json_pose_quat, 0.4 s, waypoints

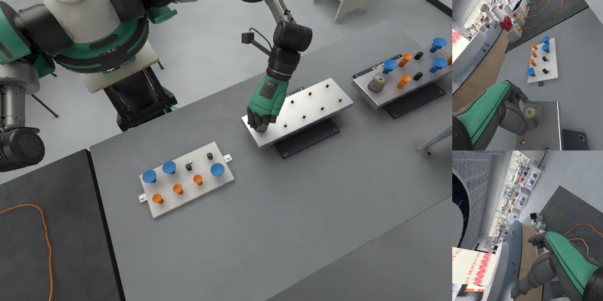R 422 -485 494, 95 -30 10, -26 -91 -32, 96, tips 15 -12 123, 21 106 124, 4 106 125, -13 107 122, -28 104 102. L 565 256 104, 1 3 -100, -41 91 3, 19, tips 20 -22 125, 15 -68 125, 7 -44 63, -10 -41 57, -21 -41 52. Base. Camera 850 21 665, -41 17 -90, 53 85 -8
{"right": {"position": [0.422, -0.485, 0.494], "rotation": [0.006, -0.638, 0.209, -0.741], "gripper": 0.096, "thumb": [0.015, -0.012, 0.123], "index": [0.021, 0.106, 0.124], "middle": [0.004, 0.106, 0.125], "ring": [-0.013, 0.107, 0.122], "little": [-0.028, 0.104, 0.102]}, "left": {"position": [0.565, 0.256, 0.104], "rotation": [0.006, -0.212, 0.977, 0.016], "gripper": 0.019, "thumb": [0.020, -0.022, 0.125], "index": [0.015, -0.068, 0.125], "middle": [0.007, -0.044, 0.063], "ring": [-0.010, -0.041, 0.057], "little": [-0.021, -0.041, 0.052]}, "base": [0.000, 0.000, 0.000]}

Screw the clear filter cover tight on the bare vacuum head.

{"right": {"position": [0.424, -0.485, 0.493], "rotation": [0.006, -0.639, 0.209, -0.740]}, "left": {"position": [0.570, 0.257, 0.104], "rotation": [0.005, 0.189, 0.982, 0.017], "gripper": 0.004, "thumb": [0.016, -0.044, 0.119], "index": [0.018, -0.050, 0.120], "middle": [0.007, -0.045, 0.062], "ring": [-0.010, -0.043, 0.056], "little": [-0.021, -0.040, 0.052]}}
